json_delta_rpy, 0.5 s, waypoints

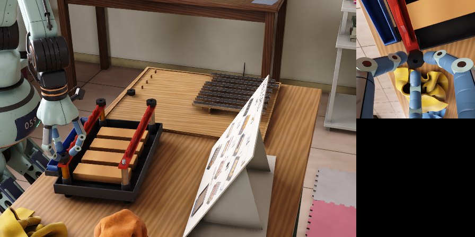R 390 -351 915, 0 0 -100, 80 -60 1, 28, tips 0 -23 147, 19 11 147, -19 11 146. Base. Camera 1010 -1247 1585, -30 82 -48, 94 33 -1

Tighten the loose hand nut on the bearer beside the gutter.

{"arm": {"position": {"x": -0.1, "y": 0.1, "z": -5.0}, "rotation": {"roll": 0.2, "pitch": 0.3, "yaw": -21.9}, "grip": 0.10, "thumb": {"thumb_x": 0.0, "thumb_y": 7.5, "thumb_z": -1.9}, "index": {"index_x": -7.2, "index_y": -4.2, "index_z": -2.9}, "middle": {"middle_x": 7.2, "middle_y": -4.0, "middle_z": -2.9}}, "base": {"forward": -0.1, "left": -0.1, "turn_left": 0.0}}
